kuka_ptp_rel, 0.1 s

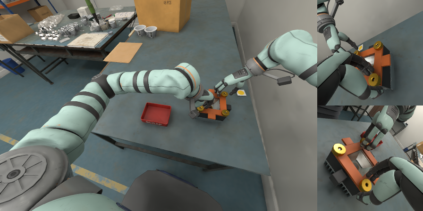R joints 89 47 -61 73 143 -94 -38, 581 -88 89, 0 -1 -100, -31 95 -1, 37, tips 12 14 104, 18 64 105, 3 64 105. L joints 80 43 -55 121 83 -93 70, 477 -5 89, -1 1 -100, -69 73 1, 36, tips 13 -15 104, 18 -64 105, 4 -64 105. Torso joints 132. Base. Camera 216 32 465, 49 29 -83, 36 -92 -11

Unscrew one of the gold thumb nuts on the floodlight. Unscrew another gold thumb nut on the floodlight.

R: PTP_REL {A1 0.06, A2 3.64, A3 -2.08, A4 6.89, A5 -9.60, A6 9.89, A7 13.20}
R: GRIP(37.0)
L: PTP_REL {A1 -0.88, A2 -0.59, A3 2.05, A4 -3.86, A5 7.81, A6 1.70, A7 -17.04}
L: GRIP(36.5)
